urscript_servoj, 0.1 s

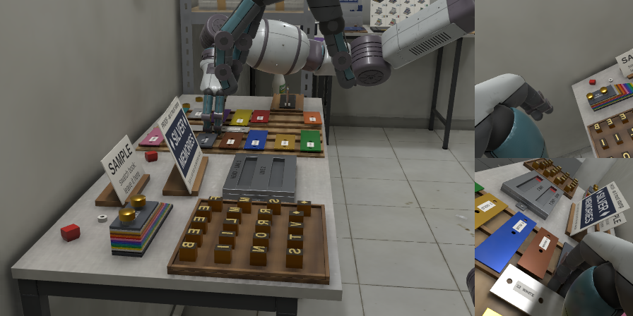R joints 75 32 -35 74 83 -89 -68, 800 -210 27, 2 1 -100, -2 100 1, 45, tips 21 23 153, 30 88 155, 6 89 154. L joints 61 95 -23 127 72 -70 50, 580 469 291, 0 0 -100, -98 -20 0, 119, tips 22 14 152, 30 -130 154, 6 -130 154. Torso joints 440. Base. Camera 545 1114 415, 14 -93 -34, -99 -15 0
servoj([1.3108, 0.5603, -0.6094, 1.3002, 1.4420, -1.5567, -1.1823]) # right
rq_move(159) # right
set_thumb([0.021, 0.023, 0.153]) # right
set_index([0.030, 0.088, 0.155]) # right
set_middle([0.006, 0.089, 0.154]) # right
servoj([1.0613, 1.6614, -0.4090, 2.2154, 1.2653, -1.2303, 0.8695]) # left
rq_move(0) # left
set_thumb([0.022, 0.014, 0.152]) # left
set_index([0.030, -0.130, 0.154]) # left
set_middle([0.006, -0.130, 0.154]) # left
set_torso([0.440])
set_base([0.000, 0.000, 0.0000])

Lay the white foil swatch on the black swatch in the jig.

servoj([1.3198, 0.5635, -0.6039, 1.3117, 1.4486, -1.5691, -1.1695]) # right
rq_move(191) # right
set_thumb([0.021, 0.028, 0.153]) # right
set_index([0.030, 0.086, 0.155]) # right
set_middle([0.006, 0.088, 0.154]) # right
servoj([1.0614, 1.6629, -0.4096, 2.2158, 1.2658, -1.2290, 0.8698]) # left
